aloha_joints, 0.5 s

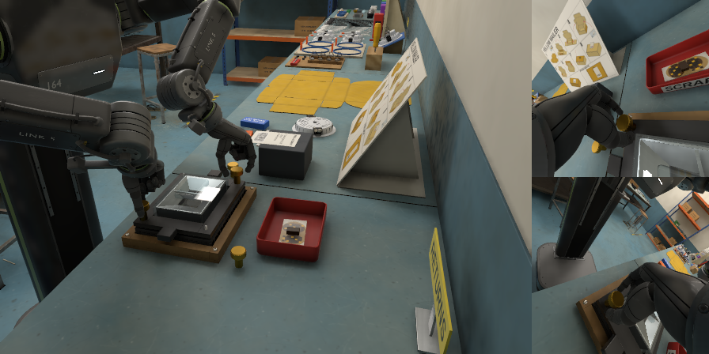R joints 97 47 -115 100 131 -66 -93, 422 -151 76, 0 1 -100, -64 77 0, 21, tips 13 16 104, 13 63 105, 6 37 62, -8 34 56, -18 33 50. L joints 109 5 -128 100 80 -81 145, 499 47 76, 0 -1 -100, -63 -77 0, 21, tips 13 -16 104, 13 -63 105, 6 -36 62, -8 -34 56, -18 -33 50. Torso joints 661. Base. Camera 929 -600 473, -43 77 -47, 87 49 -1
[1.899, 0.085, -2.231, 1.744, 1.390, -1.413, 2.528, 0.26, 0.013, -0.016, 0.104, 0.013, -0.063, 0.105, 0.006, -0.036, 0.062, -0.008, -0.034, 0.056, -0.018, -0.033, 0.050, 1.689, 0.817, -2.007, 1.751, 2.289, -1.148, -1.628, 0.26, 0.013, 0.016, 0.104, 0.013, 0.063, 0.105, 0.006, 0.037, 0.062, -0.008, 0.034, 0.056, -0.018, 0.033, 0.050, 0.661, 0.000, 0.000, 0.000]

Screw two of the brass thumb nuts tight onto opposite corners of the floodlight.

[1.913, 0.049, -2.254, 1.701, 1.465, -1.415, 2.558, 0.22, 0.013, -0.020, 0.104, 0.013, -0.060, 0.105, 0.006, -0.037, 0.061, -0.008, -0.034, 0.056, -0.018, -0.033, 0.050, 1.684, 0.793, -2.001, 1.728, 2.294, -1.194, -1.680, 0.22, 0.013, 0.019, 0.104, 0.013, 0.059, 0.105, 0.006, 0.036, 0.062, -0.008, 0.034, 0.056, -0.017, 0.033, 0.049, 0.662, 0.000, 0.000, 0.000]
